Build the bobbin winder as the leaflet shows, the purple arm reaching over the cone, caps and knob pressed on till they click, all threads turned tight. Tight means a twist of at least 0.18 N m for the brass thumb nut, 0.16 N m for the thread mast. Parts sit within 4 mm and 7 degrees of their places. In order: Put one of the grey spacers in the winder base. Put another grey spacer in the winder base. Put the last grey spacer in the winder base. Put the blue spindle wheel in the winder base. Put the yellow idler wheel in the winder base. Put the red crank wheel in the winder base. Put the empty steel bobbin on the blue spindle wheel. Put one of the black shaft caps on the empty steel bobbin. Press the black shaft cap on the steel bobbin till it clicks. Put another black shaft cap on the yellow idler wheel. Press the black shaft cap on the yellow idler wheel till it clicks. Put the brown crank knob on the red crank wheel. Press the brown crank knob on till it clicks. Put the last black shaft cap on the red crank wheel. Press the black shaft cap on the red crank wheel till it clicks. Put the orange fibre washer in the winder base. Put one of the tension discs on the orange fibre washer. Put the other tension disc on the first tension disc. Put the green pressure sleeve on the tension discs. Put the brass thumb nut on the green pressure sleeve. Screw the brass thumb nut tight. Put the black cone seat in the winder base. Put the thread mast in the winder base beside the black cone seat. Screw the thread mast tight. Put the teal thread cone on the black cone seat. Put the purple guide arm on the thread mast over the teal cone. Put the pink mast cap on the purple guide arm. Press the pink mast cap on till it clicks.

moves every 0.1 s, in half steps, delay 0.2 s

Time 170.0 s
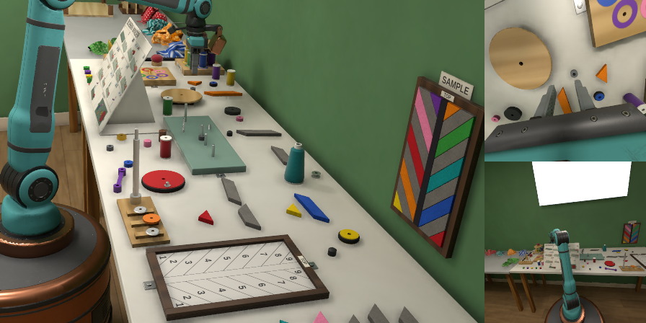C524 R464656783500600500476500597037

hold
R498500499500500500500
R498498499
hold
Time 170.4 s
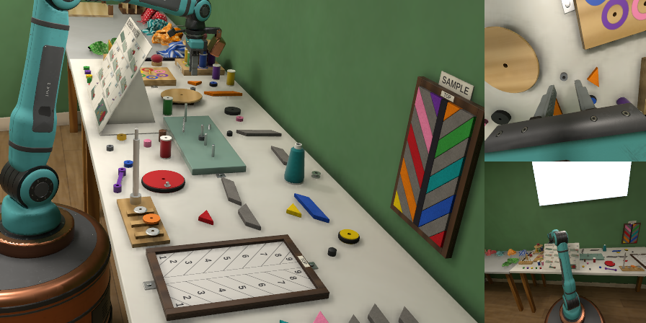C524 R464660788500600500475500597037

hold
hold
R501498498
R501498496
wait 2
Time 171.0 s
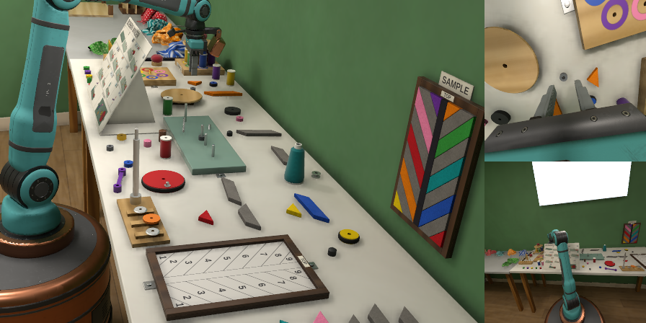C524 R464660788500600500475500597037

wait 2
R501506496
R501516496
R502530494
R502540494
